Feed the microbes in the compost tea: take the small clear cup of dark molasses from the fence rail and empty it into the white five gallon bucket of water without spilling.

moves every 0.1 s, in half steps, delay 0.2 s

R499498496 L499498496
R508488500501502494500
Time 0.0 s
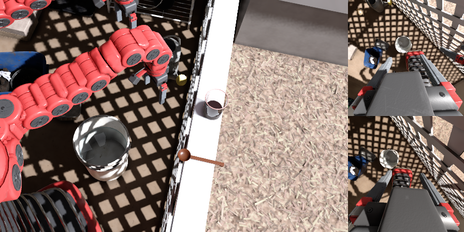C563 R507765407500600500557500418080e464698381 L481739451500600500557500418080e434677438

R523472503499504484500e492482512 Le506496499
R541454510498508472500e483482518 Le506494499
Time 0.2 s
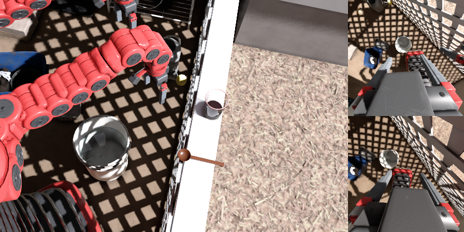C563 R507765407501600500557499418080e464698381 L481739451500600500557500418080e434677438

R554440513498510464500e480490521 L497496497e506492499
R558436514499512457500e476498520 Le504500501
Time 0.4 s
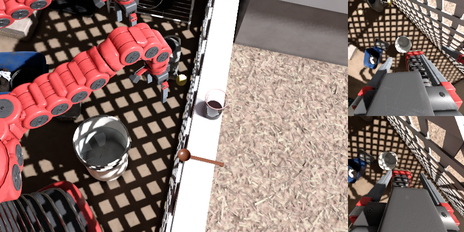C563 R510761408508600499555495417080e462696382 L481739451500600500557500418080e434677438

R560434514500512453500e468502521
R555440511500512453500e467512519
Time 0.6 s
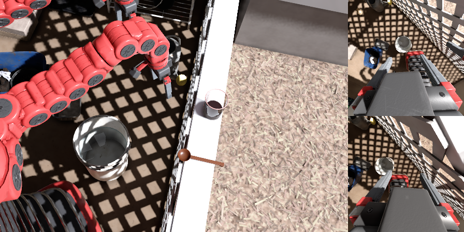C563 R516756409520598498551488415080e460696384 L481739451500600500557500418080e434677438

R551442507500512453500e471526517
R546446506500510453500
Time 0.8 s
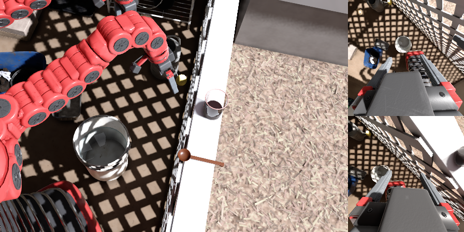C563 R521750411534594497545481413080e457696385 L481739451500600500557500418080e434677438

R542448505500508453500
R535454503502508453500e487568497
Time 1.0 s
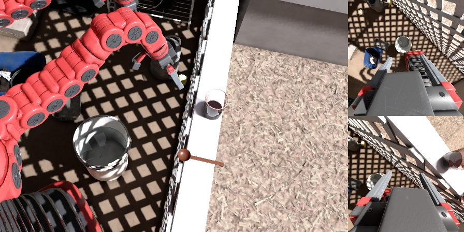C563 R525745411547588495539475411080e455699386 L481739451500600500557500418080e434677438

R531458500502508451500
R523464495504506450500e500588480
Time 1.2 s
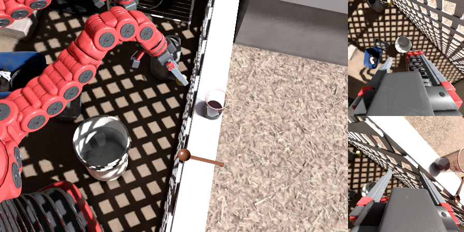C563 R529741412558581494533470410080e453704386 L481739451500600500557500418080e434677438

R519470494504504452500e508592470
R512474487508504451500e518598459 L499498496
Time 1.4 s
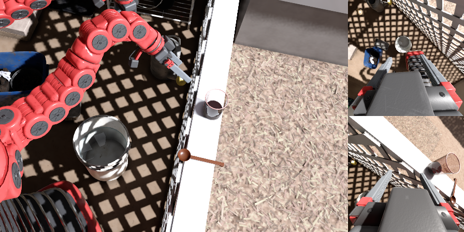C563 R531738412570571493526466410080e452711385 L481739451500600500557500418080e434677438

R506484478508502453500e520594451
R499490467513502454500e524594431
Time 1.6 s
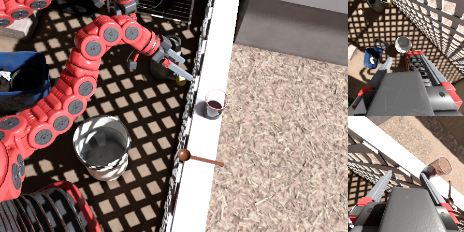C563 R532735412579560494520464409080e454720381 L481739451500600500557500418080e434677438

R494496460515500456500e524594423 Le504496499
R488502443520498459500e527596408
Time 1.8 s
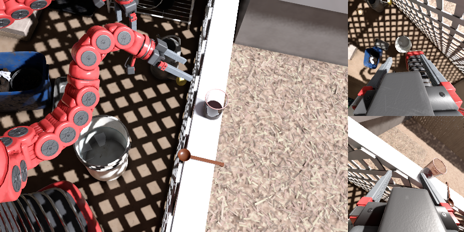C563 R532734409587549495514465407080e456728375 L481739451500600500557500418080e434677438

R486508425525496464500e526598392
R492510406533494474500e527590378
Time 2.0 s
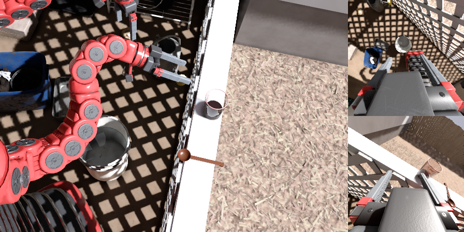C563 R531734406593537498510469406080e458736367 L481739451500600500557500418080e434677438

R503508389540492485500e515588378
R512500387540494494500e499576402
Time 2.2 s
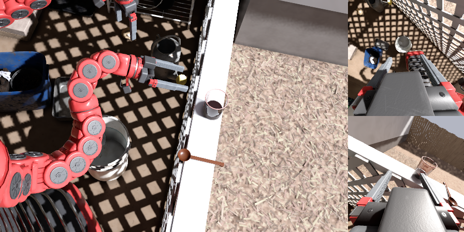C563 R529735398596527503510477403080e460745356 L481739451500600500557500418080e434677438

R522490395535496501500e488558435
R522490422523500503500e487534466
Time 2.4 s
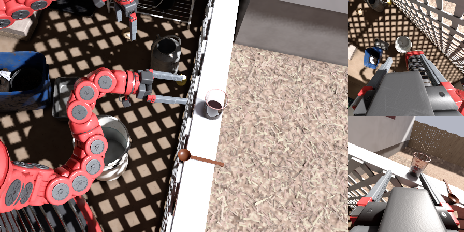C563 R530735388597524510513489401080e460752346 L481739451500600500557500418080e434678438

R513488456e491516488
R504496483504502501500e498506498
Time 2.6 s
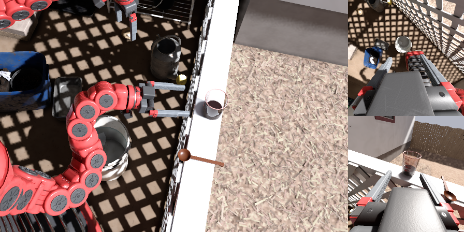C563 R532734380596524513514498401080e459756342 L481739451500600500557500418080e434678438

hold
hold
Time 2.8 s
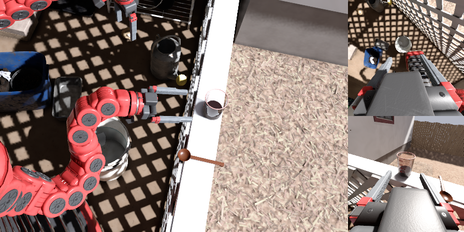C563 R533734379596524513514500401080e459756342 L481739451500600500557500418080e434678438

hold
hold
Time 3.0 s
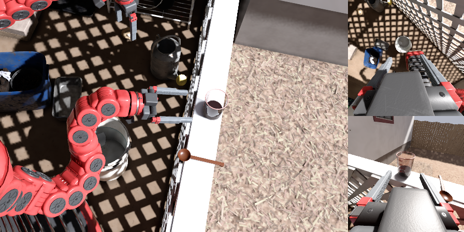C563 R533734378596525513513500401080e459756342 L481739451500600500557500418080e434678438

hold
R497496497
hold
R497496497
